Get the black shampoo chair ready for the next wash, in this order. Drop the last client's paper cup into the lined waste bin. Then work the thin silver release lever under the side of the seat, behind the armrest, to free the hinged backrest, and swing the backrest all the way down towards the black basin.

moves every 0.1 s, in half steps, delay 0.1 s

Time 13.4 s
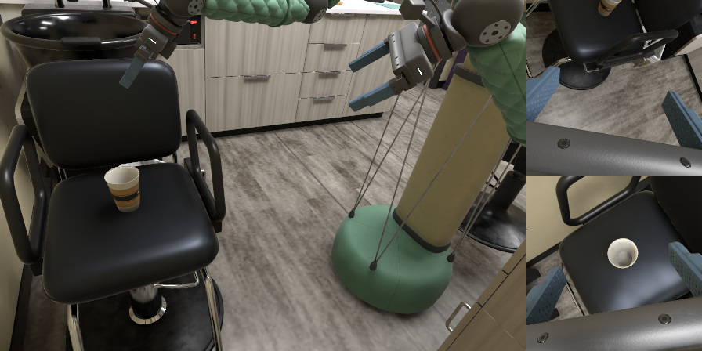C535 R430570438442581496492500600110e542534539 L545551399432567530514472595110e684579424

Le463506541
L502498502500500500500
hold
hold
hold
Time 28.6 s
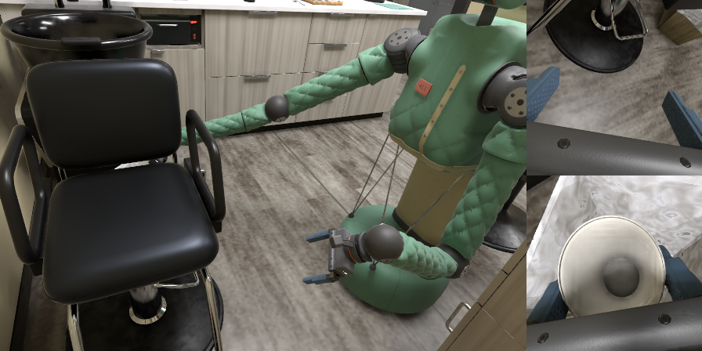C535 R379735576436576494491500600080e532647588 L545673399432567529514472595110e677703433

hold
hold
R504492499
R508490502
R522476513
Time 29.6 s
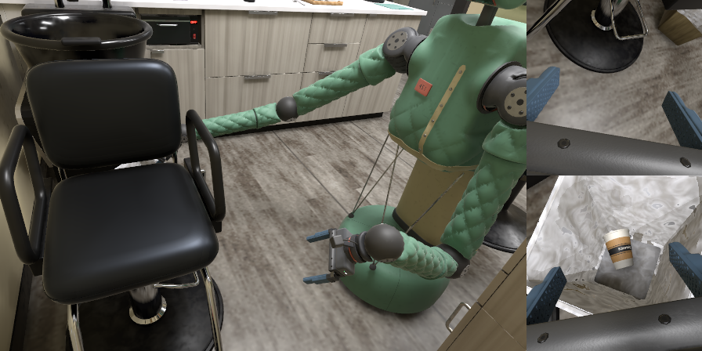C535 R393726580435575494490500600110e547656611 L546673399432567529514472595110e677703433

R602460461499492506500e572526577
R601466450499492506500 L502498500
R599470439499492506500
R596472433498490508497
R590476431498488508500
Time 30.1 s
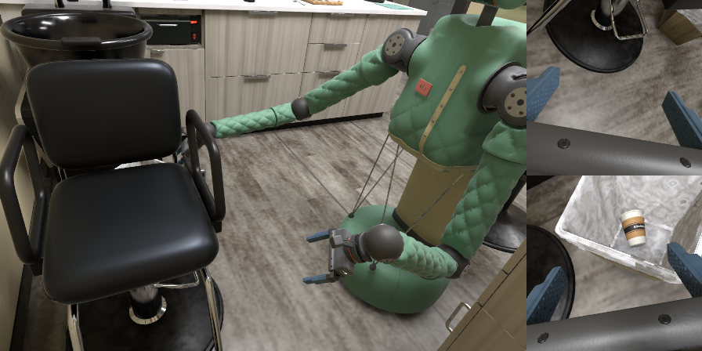C535 R419717568432572489484500599104e566663631 L546673400432567529514472595110e677703433

R591478429498486508497
R590478425498486508500
R588480423496486507497
R586480422496486507500e537518508
R588480423498484510497e535516507 L500498500
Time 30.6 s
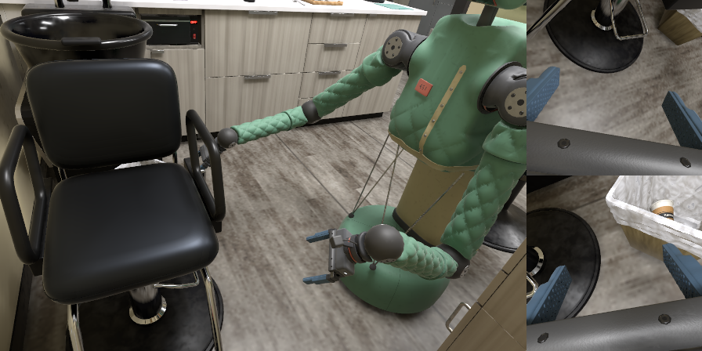C535 R441712549429567480473500596098e579669637 L546673399432567529514472595110e677703433

R588480421498484508500
R587480418496484507497
R583480417496486507500
R581480417497486505497
R550486419497490503500
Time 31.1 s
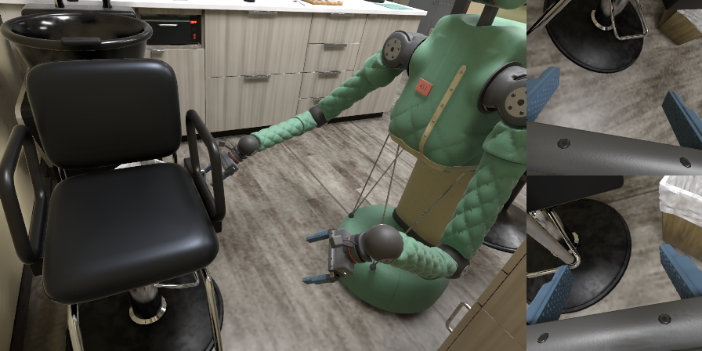C535 R464707529427561469460500592089e589674637 L545673399432567529514472595110e677703433

R504498423500496502497
R470512438500498502500
R457520460500498500497e463510451
R462524478500500500500e469504465
R468522485500500500497
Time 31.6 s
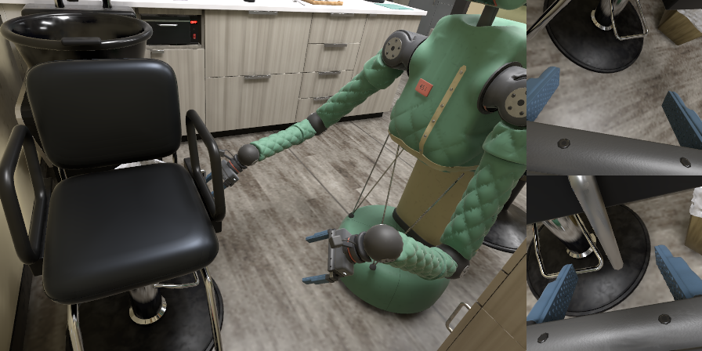C535 R461710513428560466457500590083e587680626 L545673400432567529514472595110e677703433

R480514490
R491504496500500500497
hold
R502496500500500500497
hold
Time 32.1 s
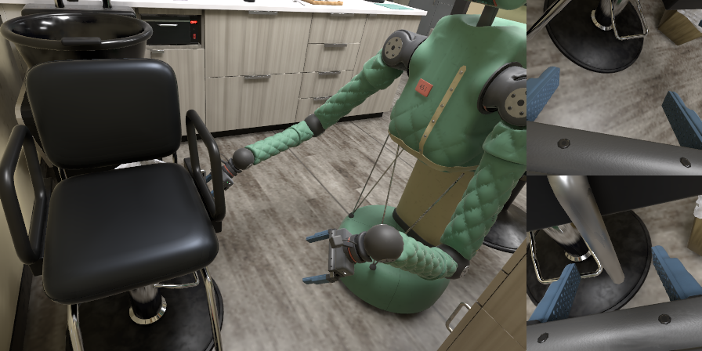C535 R457713511428560466457500590074e583680622 L545673399432567529514472595110e677703433

R502496500500500500460
R500496500500500502460
R500496500500500502460
R502498498500500500466
hold
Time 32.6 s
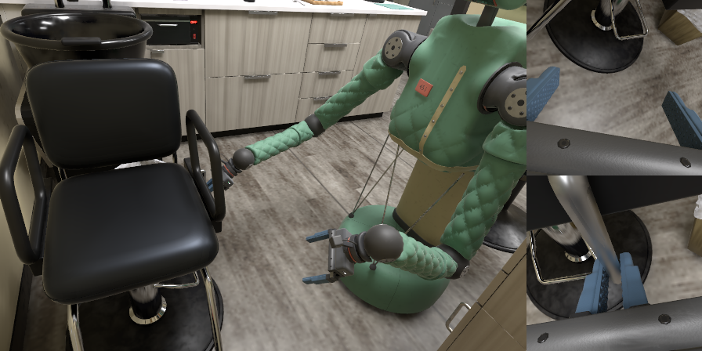C535 R457713511428560465457500590014e584680622 L545673400432567529514472595110e677703433

R502496498 L502498498
hold
R506496493493500496500
R510496482483500492500
R514494470472500488500
R518490463464500484500
R518488461461500483500
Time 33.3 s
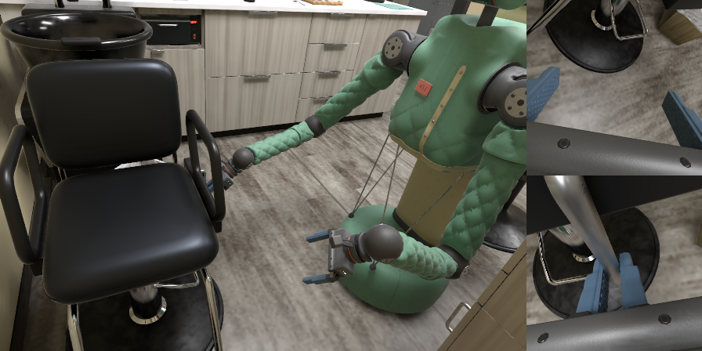C535 R458713509430559461458509590014e584681621 L545673400432567529514472595110e677703433

R518486463463498484500
R518484465463498484500
R516480464464498484500
R515480466464500486500
R515478468466500487500
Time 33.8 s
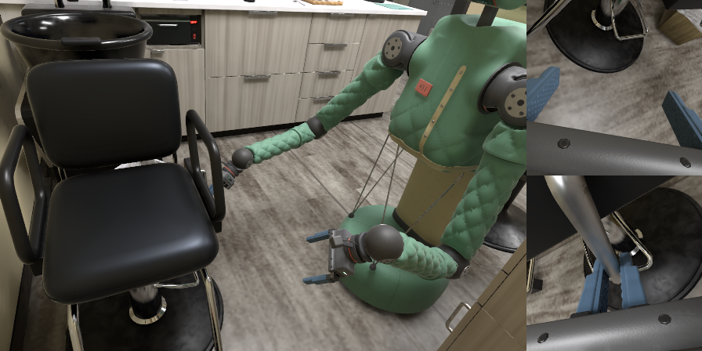C535 R462710501438553443461542582014e586682621 L546673399432567529514472595110e677703433

R514476470468500487500
R514474470468498487500
R511480478475498491500
hold
R506488489
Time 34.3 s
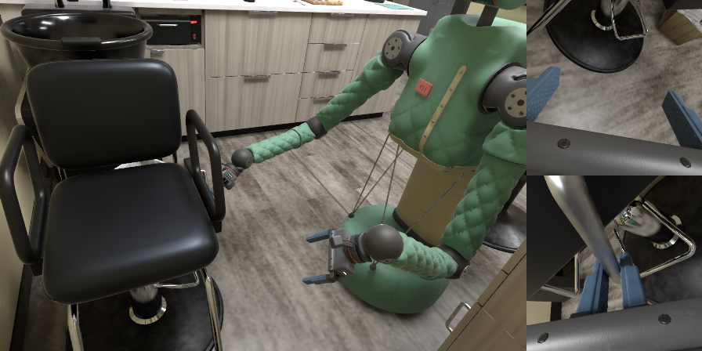C535 R464706495443544431467565569014e586682621 L545673399432567529514472595110e677703433

hold
R506488489492500498533
hold
hold
hold
R500498500
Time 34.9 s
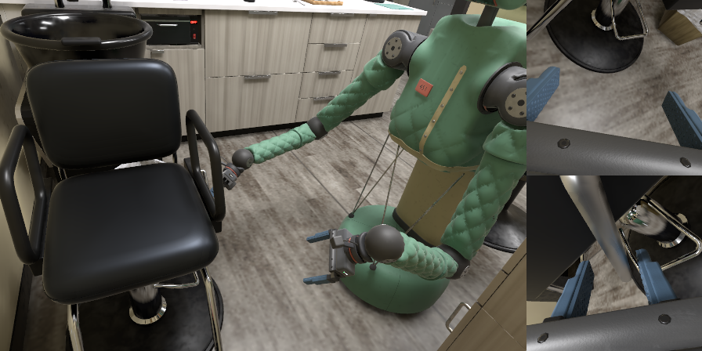C535 R465705494443542430468567567047e587682620 L546673399432567529514472595110e677703433

R504492509502498500500 L500498500
R511482525507498504500
R521462537509500504500
R529442545 L502496500
R531422545503500503500
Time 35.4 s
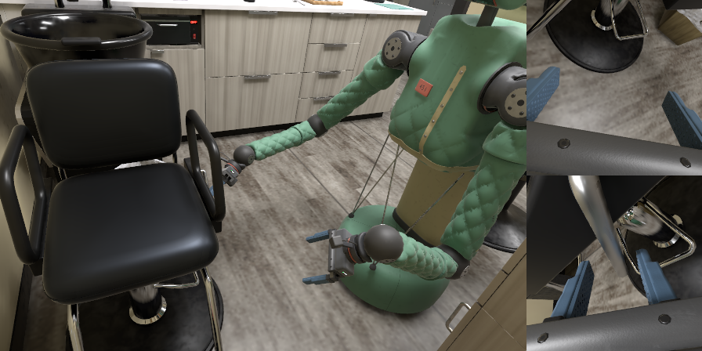C535 R466703497443544430467565568047e588681625 L545673399432567529514472595110e677703433

R523406548505498503506
R514398540509496504500
R505394536511496506517e465450548
R497392532515496507500
R492390529515496507512
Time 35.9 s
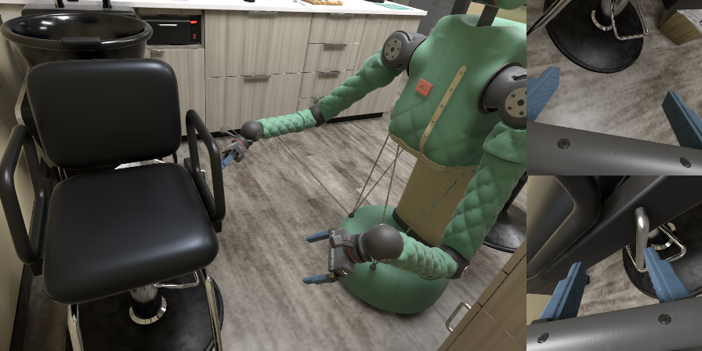C535 R472679510442546433463559572064e587672639 L545673399432567529514472595110e677703433

R489388524517498506500 L502498498
R485390521517498506512
R480388518519498506500
R478392518519498506511
R476388517520498504500
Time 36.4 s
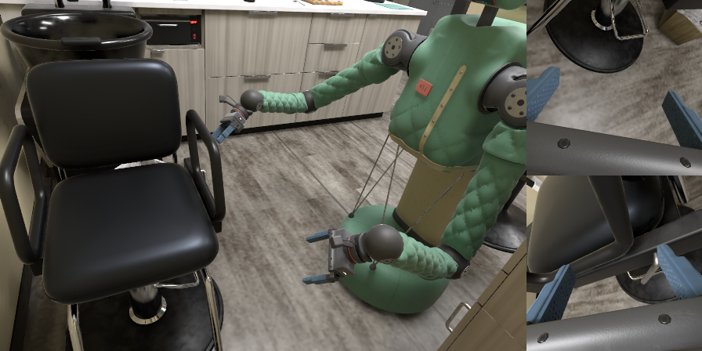C535 R468651516441553439459545579088e573658646 L545673399432567529514472595110e677703433

R474394515520500502511
R472390515520502502500
R472394515520502502500
R470390516520502502500
R468390516518502500500
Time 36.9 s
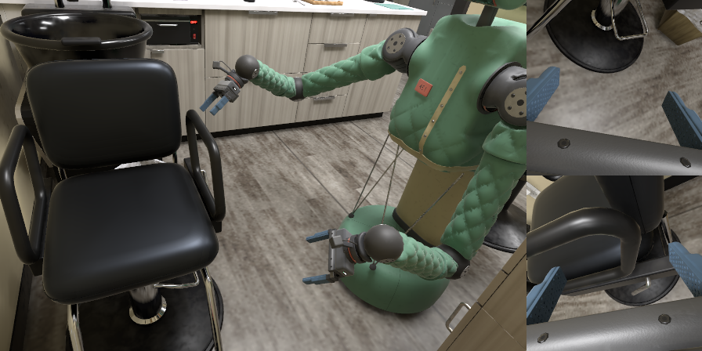C535 R461624521439562450458529586110e556642644 L545673399432567529514472595110e677703433

R466392513517502497500
R463396512515502497500
R455402511513502499500
R443408506510502500500
R427438497506502499500
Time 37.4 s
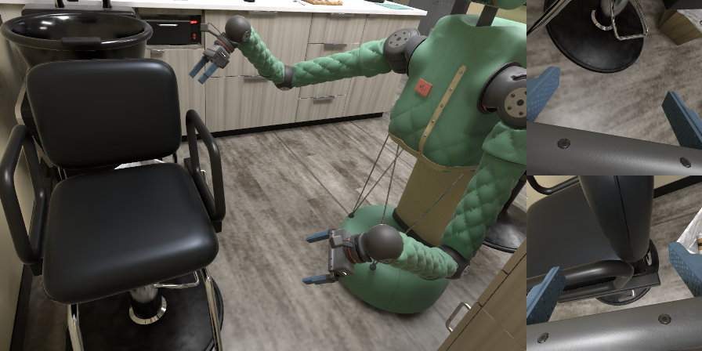C535 R450597524440569460460517590110e539627636 L545673399432567529514472595110e677703433

R412476481
R418514472
R434530474
R454534478
R464532478
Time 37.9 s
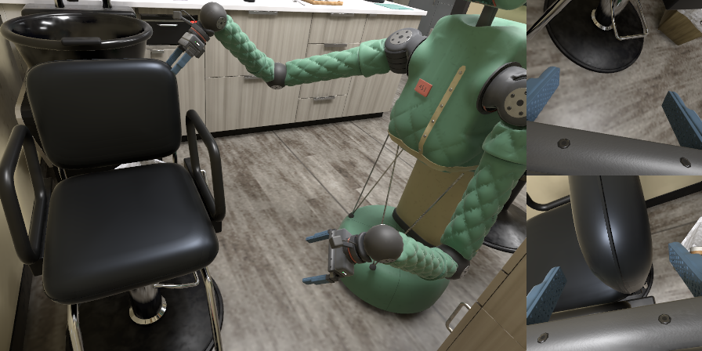C535 R432592521440571463461514591110e530622623 L545673399432567529514472595110e677703433

R469530481 L502498500
R477526483
R486518489
R495504495
hold
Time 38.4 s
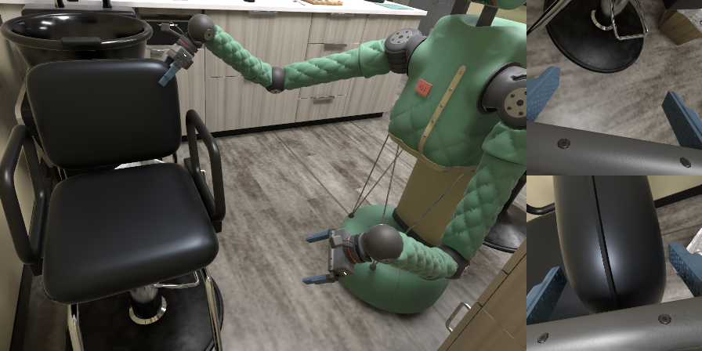C535 R423601516440570463461514591110e528625618 L545673400432567529514472595110e677703433

hold
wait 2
R502498498
R503496497
R501496494
hold
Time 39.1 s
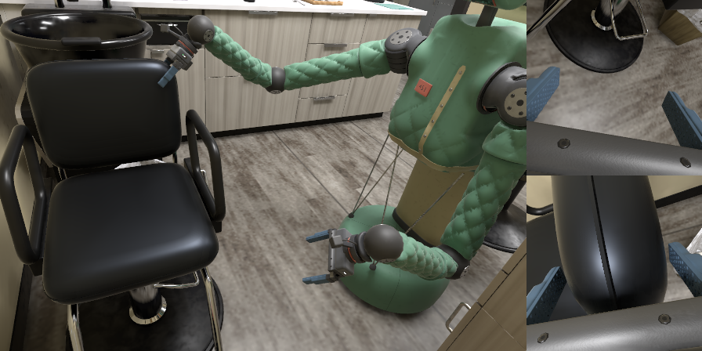C535 R422601516440570463461514591110e528625617 L545673400432567529514472595110e677703433

R502496498
hold
R504496501500500500460
R502496498500500500460
R502496498500500500460
R505494495500500500460
